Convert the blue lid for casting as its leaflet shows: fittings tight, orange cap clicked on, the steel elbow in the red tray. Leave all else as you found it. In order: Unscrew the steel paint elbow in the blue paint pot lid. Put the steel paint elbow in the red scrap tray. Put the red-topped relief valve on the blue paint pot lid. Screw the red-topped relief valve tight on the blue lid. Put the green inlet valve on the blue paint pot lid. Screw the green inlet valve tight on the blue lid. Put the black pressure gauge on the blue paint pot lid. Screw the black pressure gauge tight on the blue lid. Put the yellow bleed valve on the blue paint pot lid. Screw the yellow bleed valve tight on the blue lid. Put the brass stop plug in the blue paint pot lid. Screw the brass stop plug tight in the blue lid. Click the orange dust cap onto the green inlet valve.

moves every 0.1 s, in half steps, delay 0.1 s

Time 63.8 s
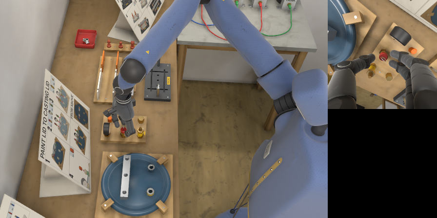C550 R479831494500600500448500585038t500469676i515530678m485530678e549710571

hold
hold
hold
hold
Rt500504501i500496501m500494500
hold
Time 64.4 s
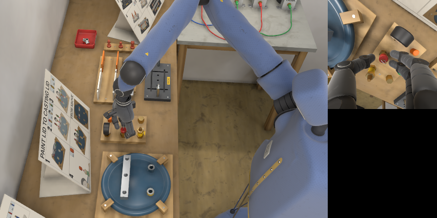C550 R480833493500600500448500585038t500469676i515530678m485530678e549711571

Rt500504500i500496500
Rt500506500i500494500m500494500
Rt500506500i500494500m500494500
Rt500505500i500495500m500494500
Rt500505500i500494500m500494500
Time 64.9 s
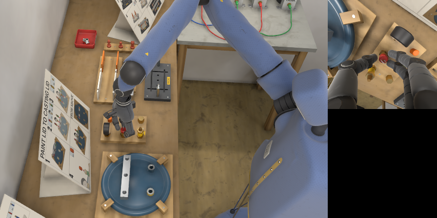C550 R479833493500600500448500585023t500477677i515523678m485521678e549711571

Rt500505500i500494500m500499500
Rt500501500i500494500
Rt500502499i500499499m500497499
Rt500512495i500492496m500488496
Rt500521491i500485494m500482493
